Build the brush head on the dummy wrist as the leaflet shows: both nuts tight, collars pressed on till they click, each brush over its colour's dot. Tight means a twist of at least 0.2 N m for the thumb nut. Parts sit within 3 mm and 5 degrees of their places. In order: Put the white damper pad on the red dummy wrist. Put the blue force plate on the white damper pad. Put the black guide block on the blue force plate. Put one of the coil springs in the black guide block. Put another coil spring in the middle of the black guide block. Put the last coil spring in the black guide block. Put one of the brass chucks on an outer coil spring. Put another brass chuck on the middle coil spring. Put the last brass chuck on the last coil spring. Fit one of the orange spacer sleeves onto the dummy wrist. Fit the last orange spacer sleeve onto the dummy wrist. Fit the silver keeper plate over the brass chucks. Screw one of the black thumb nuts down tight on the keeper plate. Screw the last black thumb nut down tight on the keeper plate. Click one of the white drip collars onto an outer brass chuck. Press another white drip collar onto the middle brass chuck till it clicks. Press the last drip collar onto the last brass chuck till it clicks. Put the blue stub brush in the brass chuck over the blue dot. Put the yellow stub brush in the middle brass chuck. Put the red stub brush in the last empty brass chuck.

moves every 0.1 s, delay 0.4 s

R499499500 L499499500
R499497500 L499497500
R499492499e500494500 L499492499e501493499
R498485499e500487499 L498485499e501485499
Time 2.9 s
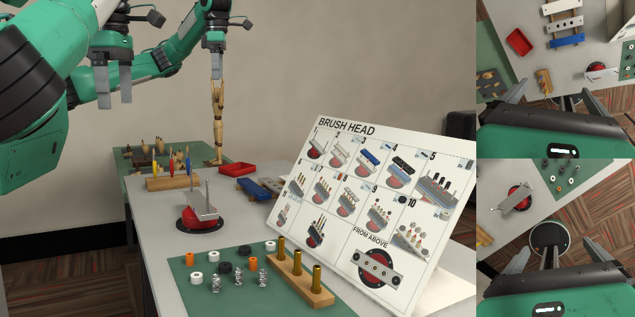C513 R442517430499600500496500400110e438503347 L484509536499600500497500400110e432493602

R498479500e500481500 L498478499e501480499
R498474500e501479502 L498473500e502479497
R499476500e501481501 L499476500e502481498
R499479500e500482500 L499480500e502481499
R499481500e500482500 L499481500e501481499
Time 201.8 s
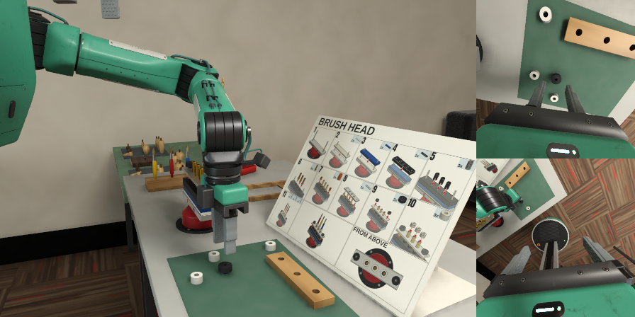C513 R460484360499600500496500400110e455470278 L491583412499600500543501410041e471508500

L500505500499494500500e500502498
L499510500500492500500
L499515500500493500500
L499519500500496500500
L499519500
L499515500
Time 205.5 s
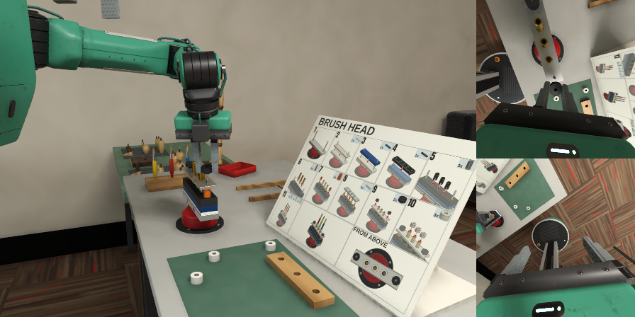C513 R459484360499600500496500400110e455470278 L481555449501598521600500493024e458494527

L498500500500500500500
hold
hold
hold
hold
hold
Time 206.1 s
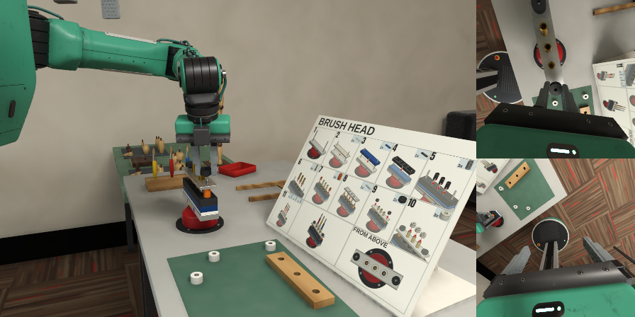C513 R460484360499600500496500400110e455470278 L480558451500598522600501498024e457496528

L499499499
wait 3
L500502501
L500505502
L499506501
L499504500
L499502501
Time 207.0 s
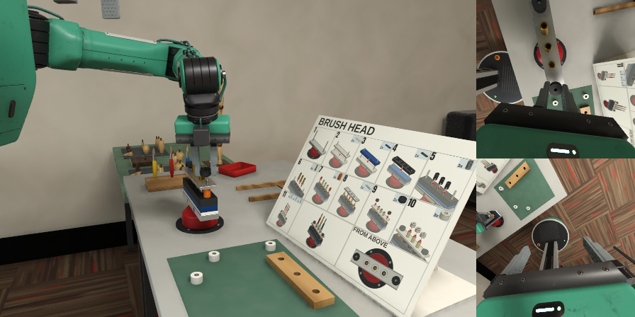C513 R460484360499600500496500400110e455470278 L480558451500598522600501497024e457496528

L499501502
L499501502
L499501502
L498501502497500501500
L498501502493500501500
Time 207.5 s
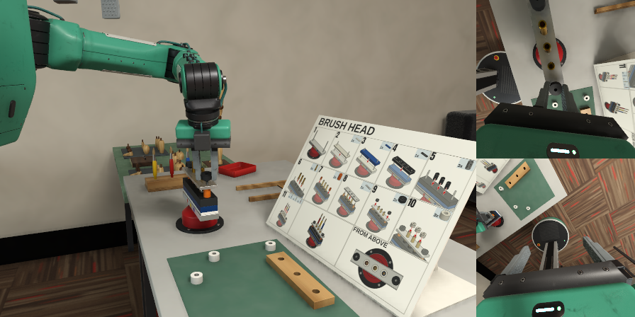C513 R460484360499600500496500400110e455470278 L481561452500598522600501497024e457497529

L499502502490500500500
L499502501490499500500
L499501501494500500500
L499500501498500500500
hold
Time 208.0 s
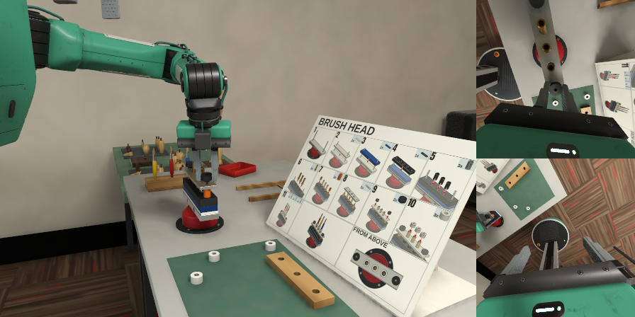C513 R460484360499600500496500400110e455470278 L481562452500599512600501497024e453498533

hold
L498501501499500500500
L498502501496500500500
L499502501495500501500
L498503501496500501500
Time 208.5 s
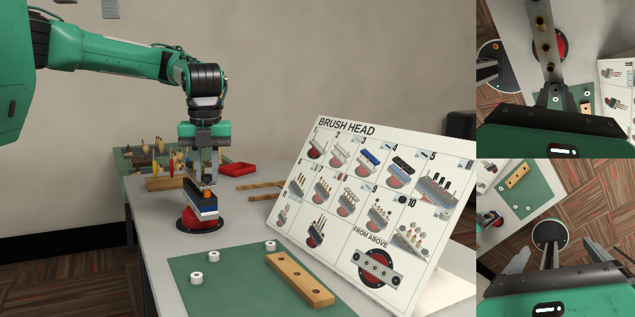C513 R460484360499600500496500400110e455470278 L481562452500600506600501498024e450498535

hold
hold
L498503501499523500500e500497500
L498503501499546500500
L498503501500554500500
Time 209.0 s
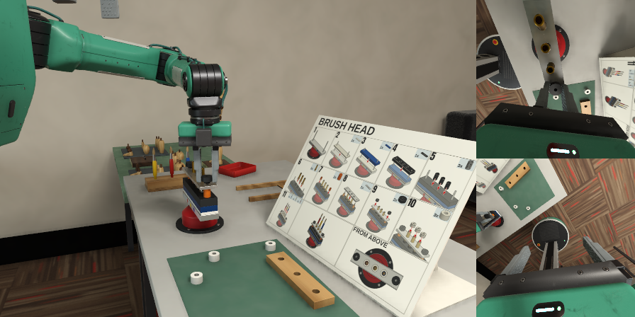C513 R459484360499600500496500400110e455470278 L481562452499600500600501498024e447499537

L498503501500556500500e501496500
L498503501500556501500
L498503501500556500500
L498503501500556500500e501496500
L498503501501556500500
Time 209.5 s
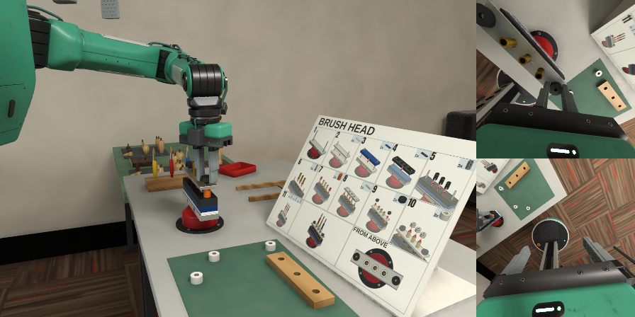C513 R460484360499600500496500400110e455470278 L481562452500600500573500432024e448497538

L498503501501556500500
L498503501501556500500e503497497
L498503501501556500500
L498503501501557500500
L498503501501556500500e503495498
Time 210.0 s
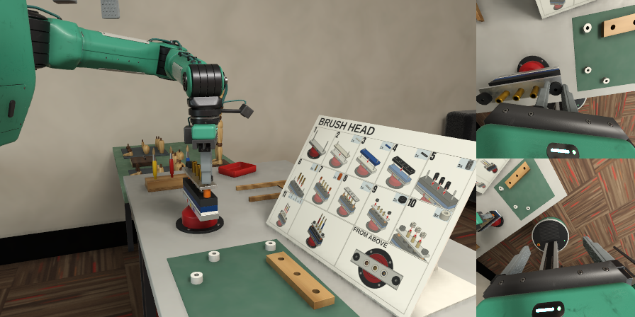C513 R460484360499600500496500400110e455470278 L481562451499600499480499402024e448494538

L498503501501556500500
L498503501501556500500
L498503501501555499500e502495499
L498503501501556499500
L498503501501556500500
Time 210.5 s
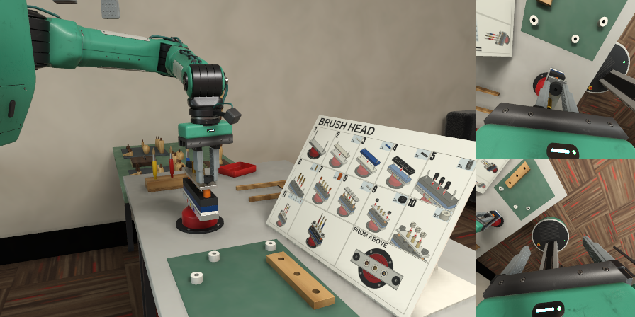C513 R460484360499600500496500400110e455470278 L481562451499600499406499467024e449491537

L499503501501556500500
L499503501500556500500e502497498
L499503501500557500500
L499503501501556499500
L499503501500556500500e502497498
